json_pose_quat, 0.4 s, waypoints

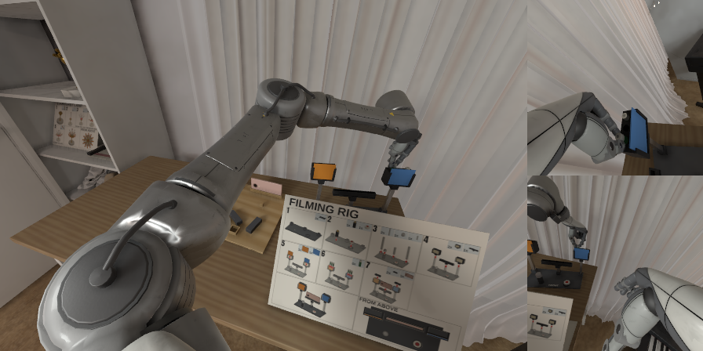R 649 -147 320, -10 28 -95, 98 21 -4, 104, tips 9 -10 133, 25 112 135, 7 113 135, -11 113 131. L 873 195 237, 7 9 -99, -94 33 -3, 1, tips 16 -37 134, 17 -61 136, 7 -48 67, -11 -47 60. Base. Head 46 33. Camera 124 69 586, 58 61 -55, 72 -69 0
{"right": {"position": [0.649, -0.147, 0.320], "rotation": [0.128, -0.622, -0.769, -0.079], "gripper": 0.104, "thumb": [0.009, -0.010, 0.133], "index": [0.025, 0.112, 0.135], "middle": [0.007, 0.113, 0.135], "ring": [-0.011, 0.113, 0.131]}, "left": {"position": [0.873, 0.195, 0.237], "rotation": [0.054, -0.576, 0.815, 0.018], "gripper": 0.001, "thumb": [0.016, -0.037, 0.134], "index": [0.017, -0.061, 0.136], "middle": [0.007, -0.048, 0.067], "ring": [-0.011, -0.047, 0.060]}, "base": [0.000, 0.000, 0.000], "head": [0.809, 0.572]}

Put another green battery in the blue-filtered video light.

{"left": {"position": [0.873, 0.195, 0.230], "rotation": [0.054, -0.576, 0.815, 0.017], "gripper": 0.000, "thumb": [0.017, -0.050, 0.129], "index": [0.019, -0.047, 0.131]}}
